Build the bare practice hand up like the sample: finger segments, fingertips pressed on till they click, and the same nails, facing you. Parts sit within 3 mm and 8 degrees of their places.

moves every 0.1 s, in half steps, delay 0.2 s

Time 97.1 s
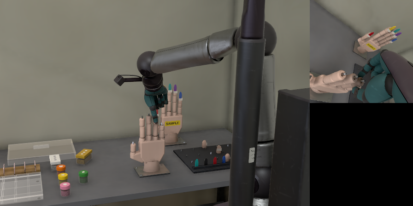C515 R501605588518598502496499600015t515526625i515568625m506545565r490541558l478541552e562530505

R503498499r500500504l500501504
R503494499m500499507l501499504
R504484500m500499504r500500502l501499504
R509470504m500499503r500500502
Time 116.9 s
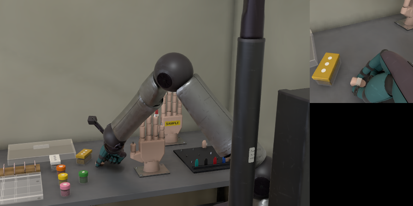C515 R453651598448582525543500590005t516532625i516560626m506544573r490540565l478539558e513551510

R501492498501500498500m500500497r500500497
R507480490502494490500
R510468483506488481500t500508498i501492498m500500497r500500497l500500498
R513466475509476465500t500506499i501494499m500500497r500501498
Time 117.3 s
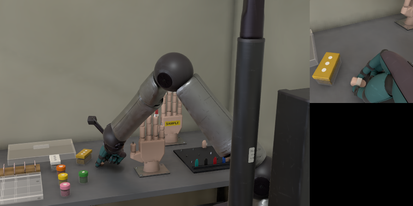C515 R453651597448582525543500590004t515532625i516559626m506544570r490540561l479540555e514550510

R513472471514466449500
R511478470516458439500m500500499
R512482468519454434500r499501501l500500501
R510484467520454432500
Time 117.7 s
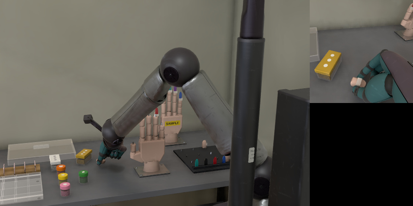C515 R455646593466591523526485595005t515532625i516560626m506544567r490541559l479540553e518546509

R510488467520454432500
R509490469520454432500
R509494469520454432500
R509496469520452432500
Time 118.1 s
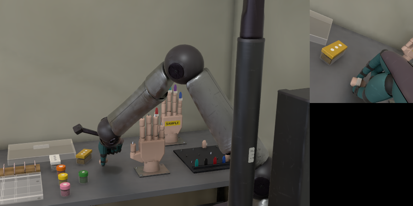C515 R457644589491596527498473596005t515532625i516560626m506544567r490541560l478540554e519545507

R509498469520452430500e497500492
R512498468520454430500t501507498m500500501
R511500466520454432500
R513502466520454432500
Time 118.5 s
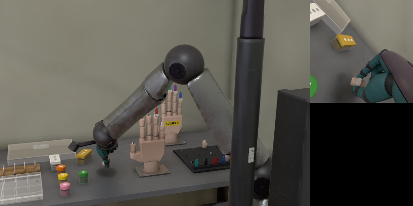C515 R460644584518590538462470588005t515532625i516560626m506544567r490541560l478540554e519545506

R516506465520454432500
R516510464520454432500
R517512462519454434500
R519520463515464447500
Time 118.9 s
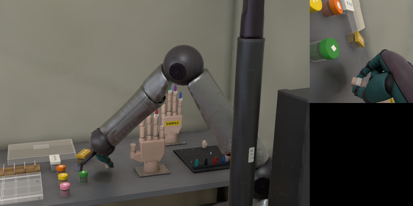C515 R462644580538575555433482572005t516532625i516560626m506544568r490541560l478540554e518545503

R517524466510474463500
R514524478505486478500
R508520488
hold
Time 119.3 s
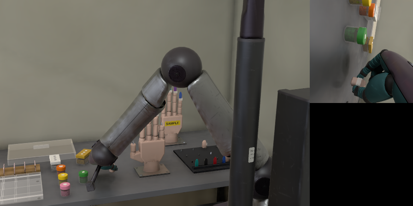C515 R465646575545558568417498556005t516532625i516560626m506544568r490541560l478540554e517546500

hold
R503500499
hold
hold
